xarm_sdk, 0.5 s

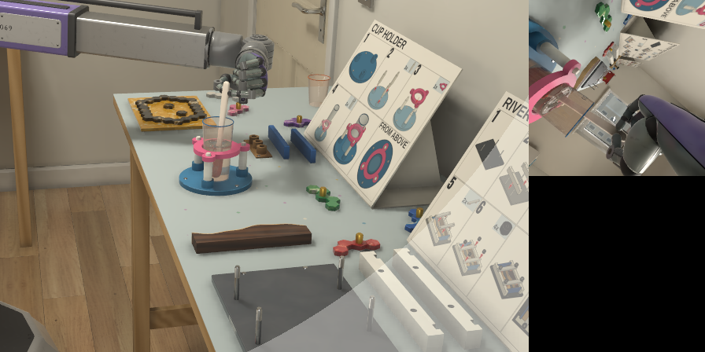R 727 -297 189, -69 -72 -2, 72 -69 0, 0, tips 17 37 104, 19 58 104, 7 33 70, -8 29 64, -17 31 56. Base. Camera 817 -1889 659, 0 93 -37, 100 2 4
arm.set_servo_cartesian([727.1, -297.3, 188.9, -173.5, 88.9, 52.8])
arm.set_gripper_position(0)
arm.move_thumb(16.8, 36.5, 104.2)
arm.move_index(19.0, 57.8, 103.7)
arm.move_middle(6.8, 32.8, 70.0)
arm.move_ring(-7.6, 29.3, 63.5)
arm.move_little(-17.1, 31.3, 56.4)
base.move(0.0, 0.0, 0.0)

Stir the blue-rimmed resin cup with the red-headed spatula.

arm.set_servo_cartesian([697.0, -289.9, 189.0, -180.4, 89.0, 46.0])
arm.move_thumb(16.8, 38.8, 101.5)
arm.move_index(20.2, 51.8, 100.2)
arm.move_middle(6.8, 32.9, 70.0)
arm.move_ring(-7.9, 29.4, 62.5)
arm.move_little(-16.6, 31.0, 57.3)
